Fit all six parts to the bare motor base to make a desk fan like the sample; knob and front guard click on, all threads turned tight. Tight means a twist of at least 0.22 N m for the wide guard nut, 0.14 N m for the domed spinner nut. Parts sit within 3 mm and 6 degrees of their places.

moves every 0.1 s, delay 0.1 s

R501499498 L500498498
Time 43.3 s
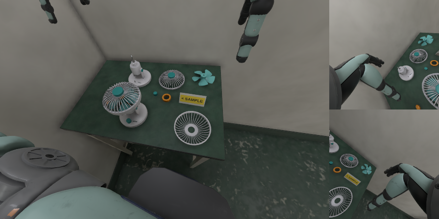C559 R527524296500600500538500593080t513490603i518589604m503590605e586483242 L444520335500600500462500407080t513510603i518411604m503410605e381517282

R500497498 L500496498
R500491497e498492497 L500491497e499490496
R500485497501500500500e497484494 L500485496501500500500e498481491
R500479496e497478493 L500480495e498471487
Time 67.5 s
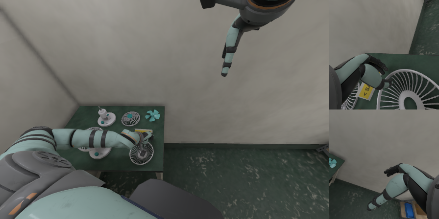C547 R538533321500600500539500592080t513490603i518589604m503590605e588488253 L474655329500600500444500417024t513479604i518442605m503443605e392587298

hold
L500498499
Lt500498500i500502500m500502500
Lt500496500i500504500m500504500
Lm500504500
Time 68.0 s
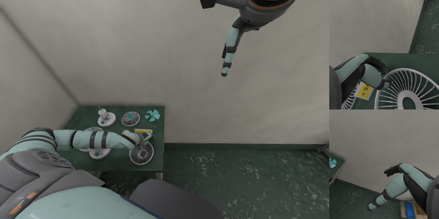C547 R538533321500600500539500592080t513490603i518589604m503590605e588488253 L474656329500600500444500417023t513479604i518443605m503443605e392587298

Lt500496500i500504500m500505500
Lt500497500i500504500m500505500
Lt499497500i500504500m500505500
Lt499497500i500504500m500505500
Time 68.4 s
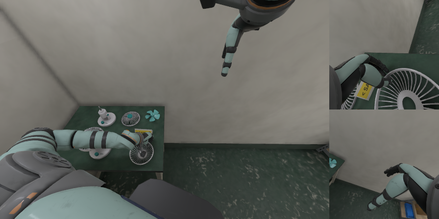C547 R538533321500600500539500592080t513490603i518589604m503590605e588488253 L474656329500600500444500417013t513474604i518448605m503449605e392587298

Lt500497500i500504500m500505500
Lt500497500i500504500m500505500
Lt500497500i500505500m500505500
Lt500497500i500505500m500504500
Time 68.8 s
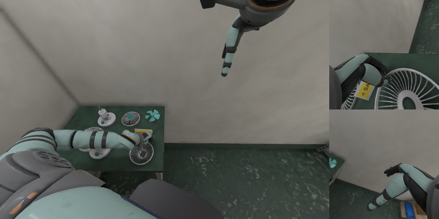C547 R538533321500600500539500592080t513490603i518589604m503590605e588488253 L474656329500600500444500417004t513471604i518452605m503455605e392587298

Lt500496500i500505500
L500496499t500496500m500501500
L500480499t501494498i499505498m500503498
L500463500t502480491i499513493m501508495
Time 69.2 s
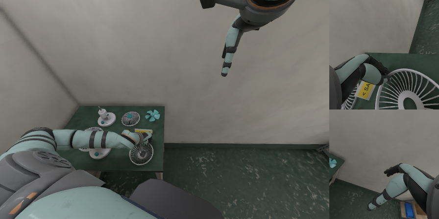C547 R538533321500600500539500592080t513490603i518589604m503590605e588488253 L474655329500600500444500417000t513469605i518456606m503457606e392587298

L495454505t504468481i498521487m501512492e491466512
L488452510500499500500t505466479i497521487m501512493e488455511
L479457518t505466479i495518489m501514492
L471465525i497519489
